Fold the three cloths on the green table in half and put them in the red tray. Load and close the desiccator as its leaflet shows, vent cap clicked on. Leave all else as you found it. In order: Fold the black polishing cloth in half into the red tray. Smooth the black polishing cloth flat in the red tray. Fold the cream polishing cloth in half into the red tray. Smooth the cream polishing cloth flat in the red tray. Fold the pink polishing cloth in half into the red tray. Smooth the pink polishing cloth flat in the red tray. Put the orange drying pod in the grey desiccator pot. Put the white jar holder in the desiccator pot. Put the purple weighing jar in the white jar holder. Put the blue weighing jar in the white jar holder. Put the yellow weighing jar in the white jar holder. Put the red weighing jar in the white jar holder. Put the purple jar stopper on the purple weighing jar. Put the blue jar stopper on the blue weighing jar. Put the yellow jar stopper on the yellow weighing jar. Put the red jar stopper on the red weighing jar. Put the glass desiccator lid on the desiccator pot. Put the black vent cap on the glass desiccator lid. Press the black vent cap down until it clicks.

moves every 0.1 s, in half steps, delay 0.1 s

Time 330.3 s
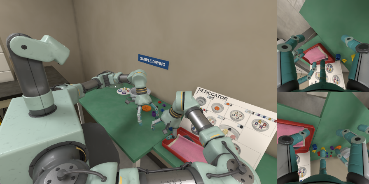C526 R535622387479592534452461579081t500452647i541524647m458524647e556582299 L514621408518594471452534581108t500563647i554469647m447469647e448583463

B489567447
B490565449
B491561453
B491554459
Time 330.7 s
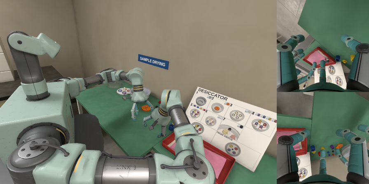C526 R525622392485592536465461585081t500452647i541524647m458524647e533582302 L507621416513594469464534587108t500563647i554469647m447469647e450583479

B492545465
B493535472
B495525480
B497514489
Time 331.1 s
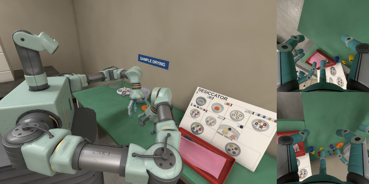C526 R519622397488592537473461588081t500452647i541524647m458524647e517582306 L504621422510594467473534590108t500563647i554469647m447469647e454583491

B499506494
B498504490
B496507478
B494512465
